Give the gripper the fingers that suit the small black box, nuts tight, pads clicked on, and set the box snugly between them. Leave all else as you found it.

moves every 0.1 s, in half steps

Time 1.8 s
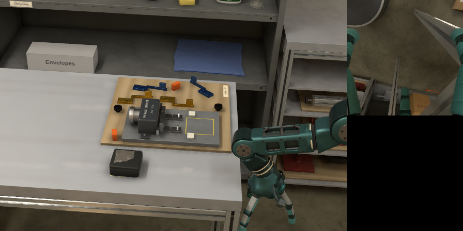C534 R570783546500600500403500525148t500416653i573542653m427542653e613699539

hold
R500494500e500494500
R500480500e500480500
R500464500e500466500
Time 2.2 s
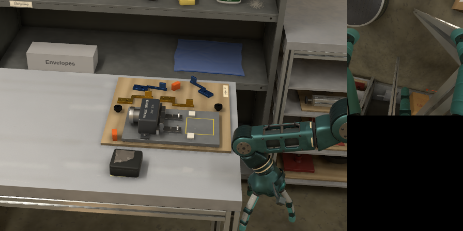C534 R570780546500600500403500525148t500416653i573542653m427542653e613697539

R500452500e503460501
R502452499e504460500
R502458499e502458499
R500470500e496458500
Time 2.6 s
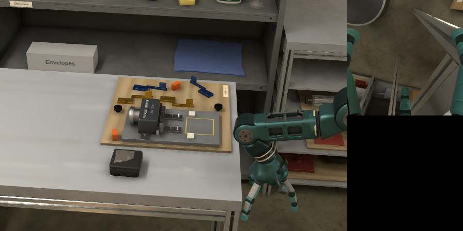C534 R570770546500600500403500525148t500416653i573542653m427542653e613689539

Re494474501
hold
hold
hold
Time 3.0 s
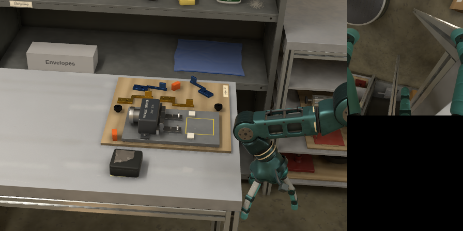C534 R570770546500600500403500525148t500416653i573542653m427542653e612685539

hold
R502498499503498512500t500504500i497498500m503498500
R503494501506492525500t500509500i492495500m508495500
R506482499509480537500t500512500i490494500m510494500
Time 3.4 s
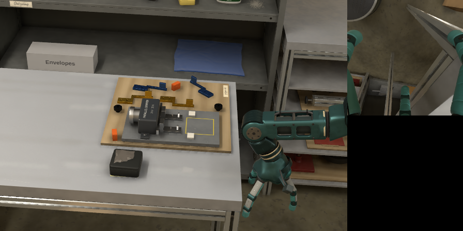C534 R570769546488599502403488521138t500423653i567539653m433539653e620690538

R506466499512468542500t500510500i491495500m509495500
R506446499521448539500t500507500i491495500m509495500
R503428498529430532500t500505500i491495500m509495500
R498420492534420521500t500505500i491495500m509495500
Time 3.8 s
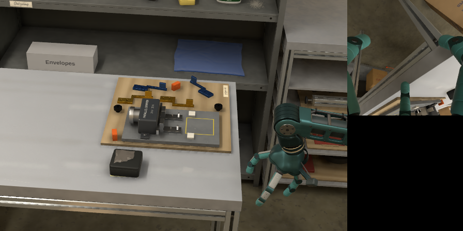C534 R570756546461592506410463477114t500433653i556532653m444532653e640697533

R492422484537418510500t500506500i491495500m509495500
R486430473535422500500t500507500i490495500m510495500
R481438462532424494500t500508500i490494500m510494500
R474448450529426489500t500508500i490494500m510494500
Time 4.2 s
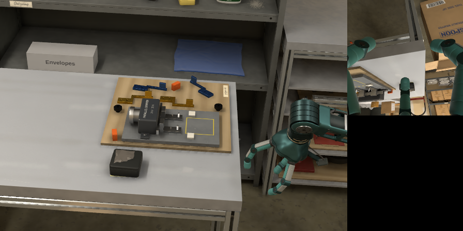C534 R568743541458590505434473429094t500440653i546526653m454526653e645697530

R471456441527430483500t500508500i490494500m510494500
R467466436522436479500t500508500i490494500m510494500
R467472436518442475500t500508500i489494500m511494500
R475480447513456475500t500511500i489494500m511494500
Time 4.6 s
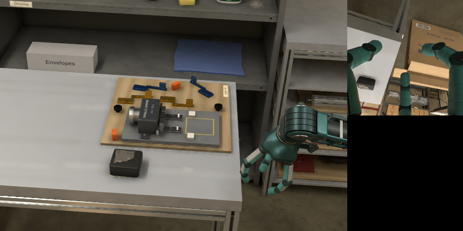C534 R561735526472596503477496403065t500452653i532519653m468519653e636695525

R483486466508472479500t500512500i489493500m511493500
R492494484503486486500t500512500i489493500m511493500
Rt500513500i493496500m507496500
Rt500513499i494497499m506497499
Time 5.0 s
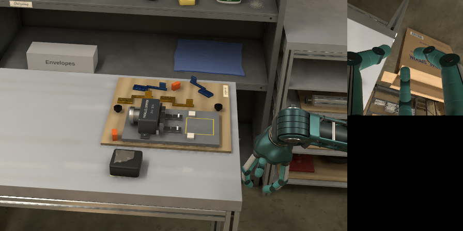C534 R560734523480598503486500401037t500468653i521512653m479512653e630694523

Rt500513499i496498499m504498499
Rt500503499i494497498m506497498
Rt500511495i482490491m518490491
Rt500503500i500500501m500500501
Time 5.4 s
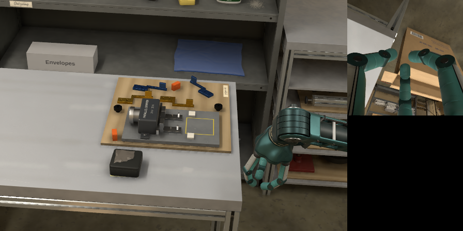C534 R560734523479598503486500401020t500477651i513508650m487508650e630694523

B501500497
R500498500t500499503i509505504m491505504 B503500488
B506500477
B508500466
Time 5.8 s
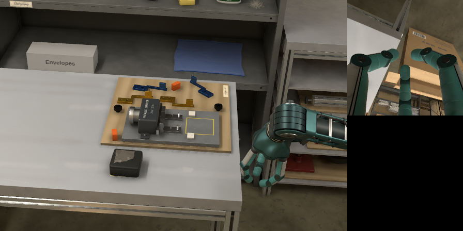C534 R559733528479598504481500402024t500479653i517510652m483510652e629694524

R498502504 B510500456
B513499447
B515499439
B517499432
